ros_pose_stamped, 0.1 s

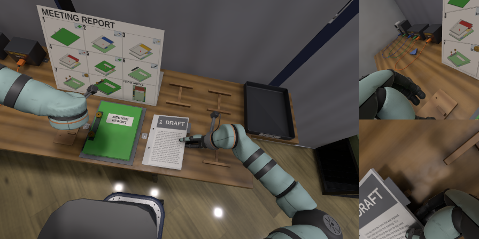R 427 -198 37, -2 94 -33, 1 -33 -94, 5, tips 13 30 104, 18 48 104, 3 47 106. L 433 176 137, 21 -4 -98, -18 -98 0, 31, tips 13 -17 104, 18 -61 106, 3 -61 105. Base. Camera 212 -136 679, 43 -5 -90, 12 -99 12
right_pose: {position: {x: 0.4270, y: -0.1977, z: 0.0375}, orientation: {x: -0.815, y: -0.008, z: 0.006, w: 0.579}}
right_gripper: {position: 0.0055}
right_thumb: {thumb_x: 0.0129, thumb_y: 0.0295, thumb_z: 0.1038}
right_index: {index_x: 0.0178, index_y: 0.0482, index_z: 0.1040}
right_middle: {middle_x: 0.0033, middle_y: 0.0469, middle_z: 0.1056}
left_pose: {position: {x: 0.4330, y: 0.1763, z: 0.1370}, orientation: {x: 0.990, y: -0.091, z: 0.107, w: 0.009}}
left_gripper: {position: 0.0314}
left_thumb: {thumb_x: 0.0130, thumb_y: -0.0173, thumb_z: 0.1045}
left_index: {index_x: 0.0176, index_y: -0.0614, index_z: 0.1055}
left_middle: {middle_x: 0.0029, middle_y: -0.0612, middle_z: 0.1053}
base: {forward: 0.0000, left: 0.0000, turn_left: 0.000}

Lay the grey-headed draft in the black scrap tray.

right_pose: {position: {x: 0.4282, y: -0.1971, z: 0.0442}, orientation: {x: -0.786, y: -0.009, z: 0.004, w: 0.618}}
right_gripper: {position: 0.0108}
right_thumb: {thumb_x: 0.0129, thumb_y: 0.0275, thumb_z: 0.1038}
right_index: {index_x: 0.0178, index_y: 0.0513, index_z: 0.1041}
right_middle: {middle_x: 0.0033, middle_y: 0.0500, middle_z: 0.1051}
left_pose: {position: {x: 0.4329, y: 0.1763, z: 0.1370}, orientation: {x: 0.990, y: -0.091, z: 0.107, w: 0.009}}
left_gripper: {position: 0.0316}
left_thumb: {thumb_x: 0.0132, thumb_y: -0.0174, thumb_z: 0.1045}
left_index: {index_x: 0.0172, index_y: -0.0613, index_z: 0.1055}
left_middle: {middle_x: 0.0030, middle_y: -0.0607, middle_z: 0.1054}
